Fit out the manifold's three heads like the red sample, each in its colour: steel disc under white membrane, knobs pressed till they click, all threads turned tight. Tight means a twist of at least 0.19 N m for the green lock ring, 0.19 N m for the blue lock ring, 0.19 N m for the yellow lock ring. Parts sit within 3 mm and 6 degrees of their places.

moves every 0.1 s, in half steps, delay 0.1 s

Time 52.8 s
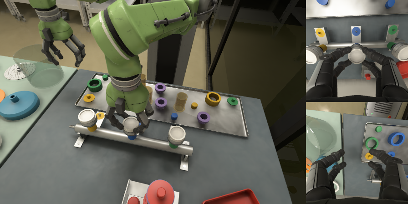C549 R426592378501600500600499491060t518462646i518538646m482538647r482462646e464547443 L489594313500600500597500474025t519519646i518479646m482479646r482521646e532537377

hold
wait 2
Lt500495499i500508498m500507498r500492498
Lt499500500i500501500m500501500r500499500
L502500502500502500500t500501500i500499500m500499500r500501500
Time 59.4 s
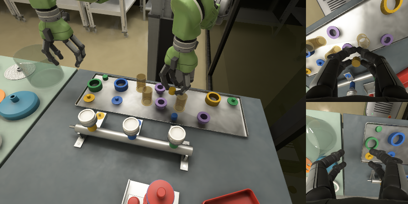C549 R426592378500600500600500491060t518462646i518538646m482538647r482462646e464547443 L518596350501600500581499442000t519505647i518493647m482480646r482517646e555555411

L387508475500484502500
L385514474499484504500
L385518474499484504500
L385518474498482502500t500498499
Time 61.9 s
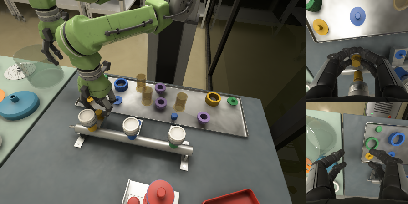C549 R426592378501600500600499491060t518462646i518538646m482538647r482462646e464548443 L461610337500600500594500467000t519506646i518493646m482480646r482517646e519541388

hold
hold
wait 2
L504498501
hold
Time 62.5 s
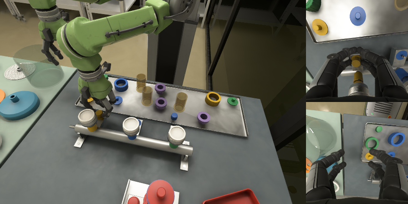C549 R426592378501600500600499491060t518462646i518538646m482538647r482462646e464548443 L462611337500600500594500467000t519506646i518493646m482480646r482517646e519541388

hold
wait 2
Lt500498499i500503499r500496499
L504498501500502500500t500504500i500497500m500502499r500499500
Lt500514501i500486501m500498500r500504501
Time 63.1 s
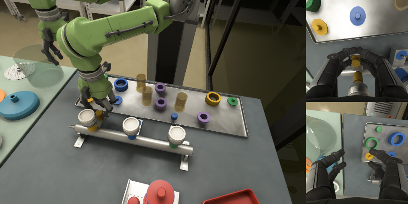C549 R426592378501600500600499491060t518462646i518538646m482538647r482462646e464548443 L462611337500600500594500467000t519506646i518493646m482480646r482517646e519541388

L504496503t500520500i500481500m500496500r500507500
L504496503r500508500
L504496503t500508500m500497500r500505500
L504490503m500499500
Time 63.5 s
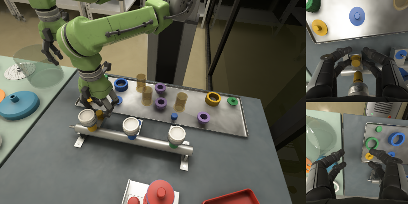C549 R426592378501600500600499491060t518462646i518538646m482538647r482462646e464548443 L462610337500600500594500466030t519524646i518478646m482477646r482522646e520542388

L502482502500498500500i500499500
L500474502t500499500
L500474502i500501500
L502482502t500499500
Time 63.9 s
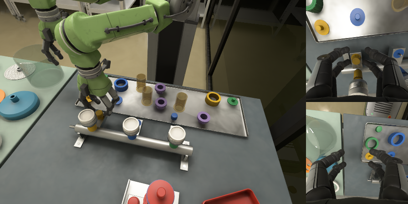C549 R426592378501600500600499491060t518462646i518538646m482538647r482462646e464548443 L462607337500600500594500467036t519526647i518474646m482475646r482524646e519541389

hold
hold
hold
Lt500495500i500504500m500505500r500495500
hold
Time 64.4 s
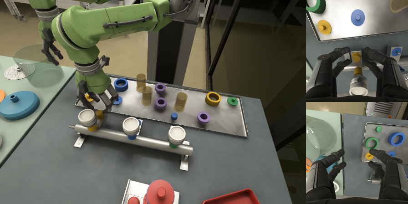C549 R426592378501600500600499491060t518462646i518538646m482538647r482462646e464548443 L461605337500600500594500467034t519525647i518475646m482476646r482524646e519541389

Lt500495500i500504500
Lt500495500i500504500m500505500r500495500
L502500500t500495500i500504500m500505500r500495500
Lt500495500i500504500r500495500
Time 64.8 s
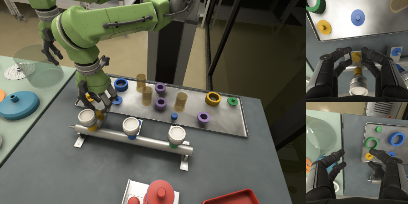C549 R426592378501600500600499491060t518462646i518538646m482538647r482462646e464548443 L461606337500600500594500467021t519517647i518481646m482482646r482517647e519541388

Lt500495500i500504500m500505500r500495500
Lt500495500i500504500m500505500r500495500
Lt500495500i500504500m500505500r500495500
L504500503t500495500i500504500m500505500r500495500
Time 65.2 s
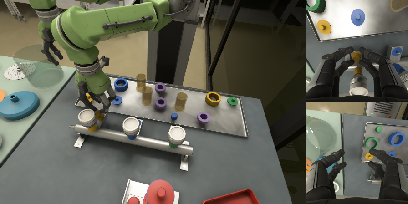C549 R426592378501600500600499491060t518462646i518538646m482538647r482462646e464548443 L461606337500600500594500467010t519511647i518485646m482488647r482512647e519541388

L504506503t500495500i500504500m500505500r500495500
L504514503t500495500i500504500m500505500r500495500
L504520503i500504500m500505500r500495500
L504528503i500504500m500504500
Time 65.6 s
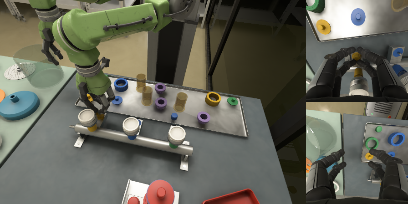C549 R426592378501600500600499491060t518462646i518538646m482538647r482462646e464548443 L461607337500600499594500467001t519506647i518489646m482493646r482507646e519541388

L505538503i500504500
L505548503i500505500
L508548502i500505500
L508544502505500497500t500496499i500505498m500504499r500495499
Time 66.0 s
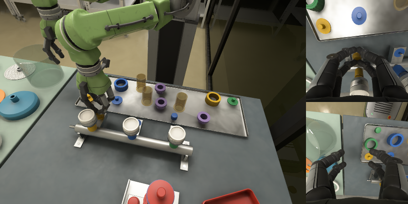C549 R427591379500600500600500491060t518462646i518538646m482538647r482462646e464548442 L461607337499600497595500467000t519505647i518492647m482494646r482508646e519540388

L508528502t500495498r500494499
L508510502i500504497m500505499
L508496502
L506486501
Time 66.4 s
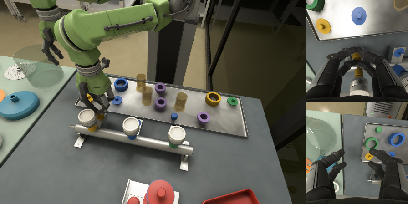C549 R426592378501600500600499491060t518462646i518538646m482538647r482462646e464548443 L461607337499600498595500468000t519504647i518492647m482494646r482507646e519541389

L505484503
Li500505498r500495498
hold
hold
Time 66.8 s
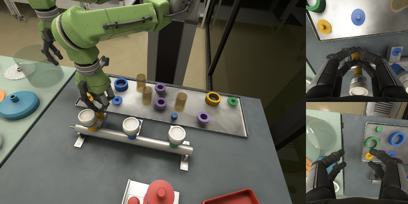C549 R426592378501600500600499491060t518462646i518538646m482538647r482462646e464548443 L461605337500600499595500468000t519504647i518492646m482494647r482507647e519541389

R512502500t500502500i500497500m500497500r500503500 L506480499m500504498
R527506499t500508500i500492500m500492500r500505500 L513464498t500506500i500496500m500495500r500504500
R551508500500504500500t500510500i500490500m500495500 L535460501t500522501i500481501m500479501r500520501
R573508501500506502500t500504500i500495500m500495500r500505500 L562466505t500531500i500471500m500470500r500530500
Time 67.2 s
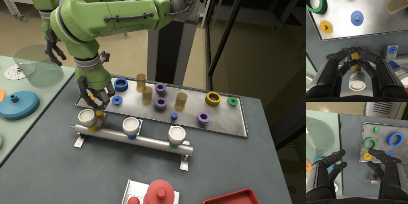C549 R431593378501600500600499490048t518469646i518532646m482533647r482466646e466549445 L464600337500600499595500467007t519511647i518488647m482489647r482511647e522542389

R589510502500506502500t500504500i500496500m500495500r500505500 L591472506t500527500i500474500m500473500r500527500
R596510501500506500500r500505500 L609476508
R596514501500508498500t500502500i500497500r500503500 L617482508
R594514499500508498500t500506499i500491498m500492498r500508498 L617484506
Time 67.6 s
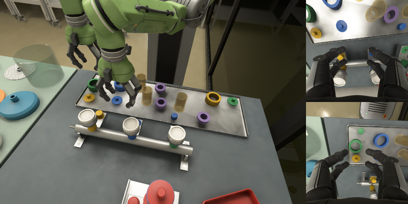C549 R448595378499600500599501486041t518472646i518529646m482529647r482471647e470552449 L481595338499600499595500467058t519537647i518463647m482464647r482536647e531549393

R594516499500506498500t500501500i500498500m500497500r500502500 L618488504
R594514499500506498500t500499500i500501500m500501500 L617492506
R594514501498506498500t500497501i500504501r500498501 L617494506
R594514501498508500500 L619494506
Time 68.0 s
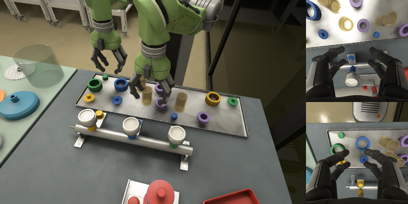C549 R467598378500600501598500481037t518473646i518526646m482526646r482473646e473555452 L505593339499600499595501467060t519538647i518462647m482462647r482538647e545554399

R594514501500508500500r500499500 L619496506
R592512501500506498500 L617498506
R580512500498506498500 L611498505
R561510500 L599498504
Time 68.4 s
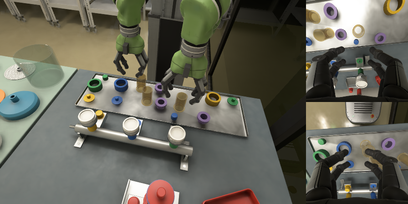C549 R486601378499600500597501476040t518472647i518528646m482528646r482473646e474558451 L529592340499600499595501467060t519538647i518462647m482462647r482538647e557555406

R535508501500502498500 L573500505
R514506501 L546500505
L522500504
R500500502 Le503474505
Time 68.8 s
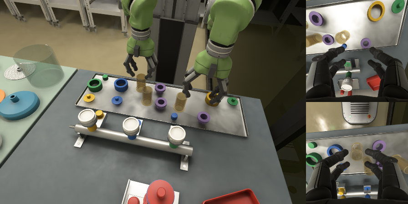C549 R493603378500600501597500475040t518472647i518528646m482528646r482472646e475560450 L543592340499600499595500467060t519538647i518462647m482462647r482538647e562555411

Le502474502
hold
hold
hold
hold
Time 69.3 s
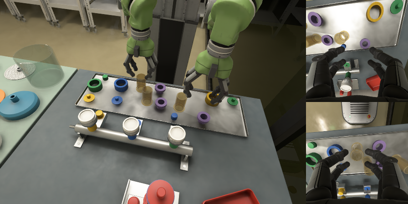C549 R493603378500600500597500475040t518472647i518528646m482528646r482472646e475560450 L543592340500600499595500467060t519538647i518462647m482462647r482538647e563555411

L498498502
hold
hold
hold
R500532502t500505500i500496500m500495500r500505500
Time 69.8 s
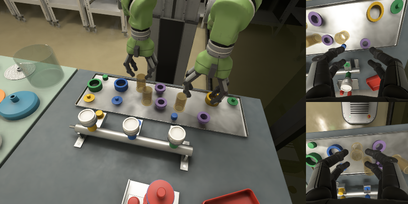C549 R493603378500600500597500475040t518472647i518528646m482528646r482472646e475560450 L543592340500600499595500467060t519538647i518462647m482462647r482538647e562555411

R500560502
R499560504t500505500i500496500
R500538502t500505500i500496500m500495500r500505500
R500518502t500505500i500496500m500496500r500505500
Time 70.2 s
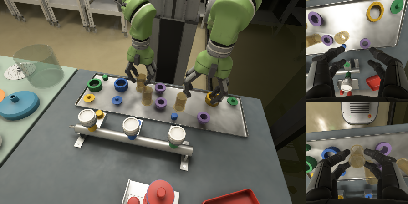C549 R493612378500600501597500475032t518477647i518524646m482524646r482477646e475563451 L543592340500600499595500467060t519538647i518462647m482462647r482538647e562555411

Rt500505500i500496500m500496500
Rt500505500i500496500m500496500r500505500
Rt501500500i500496500m500501500r500505500
Rt500501500i500499500m500499500r500501500
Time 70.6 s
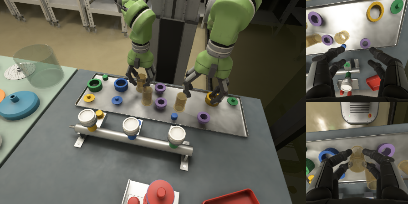C549 R493615378500600500597500475023t518482647i518521646m482520647r482481647e475564452 L543592340500600499595500467060t519538647i518462647m482462647r482538647e562555411

R500498502t500506498i500493498m500492498r500506498
R500486502t500511496i500487495m500485495r500513495e500502500 Le501478506
R498470500t500512495i500483494m500483494r500517493
R492454488
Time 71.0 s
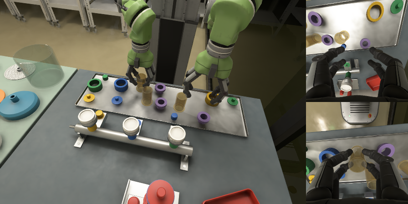C549 R493614378500600501597500475020t519483647i518519646m482519646r482483646e475564452 L543592340500600500595500467060t519538647i518462647m482462647r482538647e563554411

R482446476
R468436448r500514494
R453434423
R442434406
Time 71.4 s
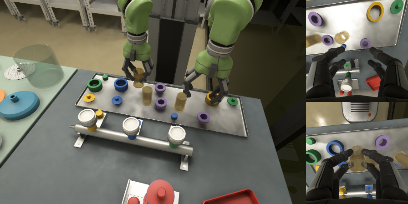C549 R489603372500600500597500475018t519484646i518518646m482518646r482484646e476560445 L543592341500600499595500467060t519538647i518462647m482462647r482538647e563552412

R435436399
R433438396
R435440399
R435446401
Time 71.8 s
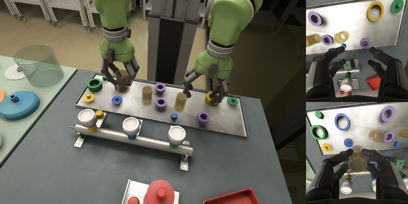C549 R477590351501600501597500475018t519484646i518518646m482518646r482484646e474550424 L543592340500600499595500467060t519538647i518462647m482462647r482538647e563552412

R437454401
R440466404
R444480413
R458492436
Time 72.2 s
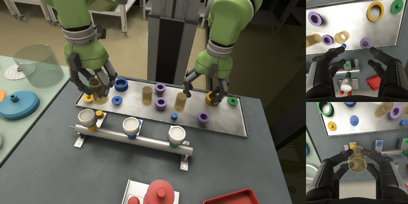C549 R463581330501600502597500475018t519484646i518518646m482518646r482484646e469538403 L543592340500600499595500467060t519538647i518462647m482462647r482538647e563552412

R476500460
R489506483
R498508498 L501498504
hold
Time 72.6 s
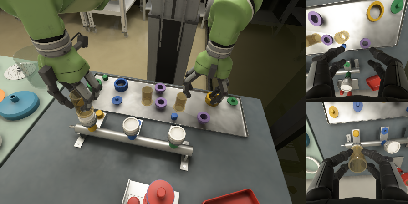C549 R457580319500600501597500475018t519484646i518518646m482518646r482484646e466533394 L543592340500600500595500467060t519538647i518462647m482462647r482538647e563552412

hold
R502500502
hold
hold
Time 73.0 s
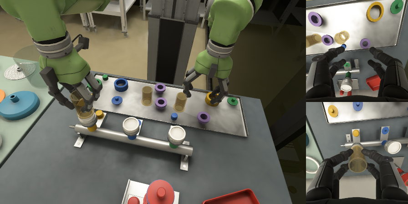C549 R457581320500600500597500475018t519484646i518518646m482518646r482484646e466534395 L543592340500600499595500467060t519538647i518462647m482462647r482538647e563552412

R499506504
R497512504m500484494r500513495
R497514504
R500510502
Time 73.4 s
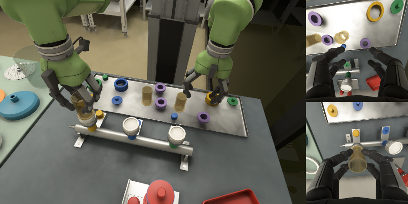C549 R457583319500600501597500475018t519484646i518518646m482518646r482484646e466534395 L543592340500600499595500467060t519538647i518462647m482462647r482538647e563552412

R502506502
hold
hold
R499502504500502500500t499508497i500489496m500488496r500510497 L500482502
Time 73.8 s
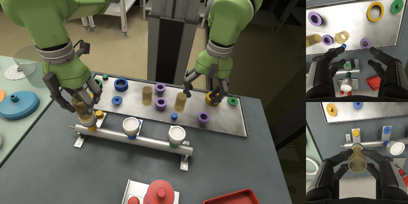C549 R457584319500600500597500475018t519484646i518518646m482518646r482484646e466535395 L543592340500600499595500467060t519538647i518462647m482462647r482538647e563552412

Rt500503499i500496499m500496499r500503499 L500464502
R499500504t500499500i500501500m500501500r500499500 L502450502
Rt500499500i500501500m500501500r500499500 L502444502
Rt500498500i500502500m500502500r500499500 L502440502
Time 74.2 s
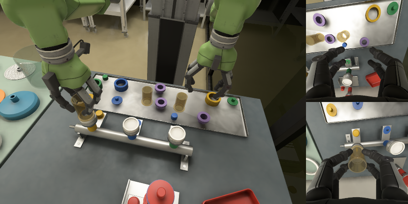C549 R457584319500600500597500474022t519483646i518520646m482520646r482482646e466535395 L543583340500600499595500467060t519538647i518462647m482462647r482538647e563547411

R502498502t500498500i500502500m500502500r500498500 L502440502
R502486502t500493500i500506500m500506500r500494500 L502448502
R500468502t499487500i500513500m500512500r500486500 L502456502
R499446504t499484500i500517500m500516500r500483500e499490494 L500474502e498466498
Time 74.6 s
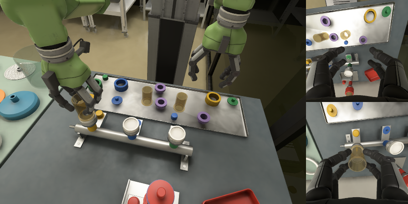C549 R457581319500600500597500474034t519476646i518526646m482525646r482477646e466534395 L544572340500600499595500467060t519538647i518462647m482462647r482538647e562538410

R499432504t499486500i500513500r500485500 L500490502
R501432506t500492500i500507500
R499442514
R494460538
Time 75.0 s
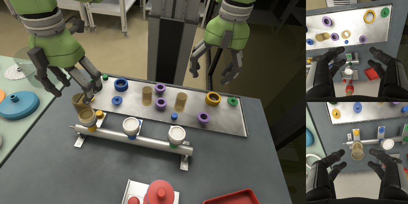C549 R457570320500600500597500474059t518463646i518538646m482537646r482463646e465531393 L543571340500600500595500467060t519538647i518462647m482462647r482538647e563535411

R487474563
R481490594
R476500616
R476508626
